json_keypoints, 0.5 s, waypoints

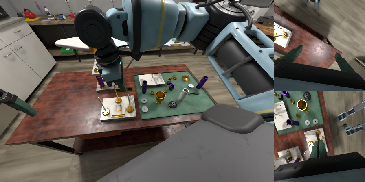R 453 -93 242, -6 -19 -98, -95 33 0, 4. L 477 265 246, 0 0 -100, 0 100 0, 110. Base. Head -26 49. Camera 209 -34 507, 59 -28 -76, -44 -90 0
{"right": {"points": [460.4, -70.8, 359.9, 464.4, -97.2, 242.3, 441.9, -89.4, 242.2]}, "left": {"points": [476.9, 264.6, 366.1, 476.8, 329.7, 246.1, 476.8, 199.7, 246.0]}, "base": [0.0, 0.0, 0.000], "head": [-0.451, 0.859]}

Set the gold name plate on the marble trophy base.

{"right": {"points": [466.9, -16.3, 273.9, 469.7, -41.7, 156.2, 450.6, -35.1, 156.1]}, "left": {"points": [476.8, 264.7, 366.0, 476.8, 329.7, 246.0, 476.8, 199.7, 246.0]}, "base": [-0.1, -0.1, 0.000]}
